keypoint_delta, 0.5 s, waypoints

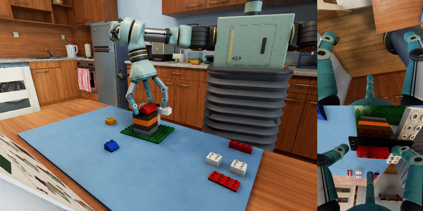R -26 180 561, 23 97 -11, 81 -13 58, 89, tips 0 -57 147, 46 31 147, -39 23 147. L 526 40 289, 0 100 0, -94 0 34, 142, tips 0 82 147, 71 -41 147, -71 -41 147. Base. Camera 1050, 0 31 95, 100 0 0

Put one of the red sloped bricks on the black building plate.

R500500500504499503497500497t500506500i500492500m497502500 L500500500 B500500500
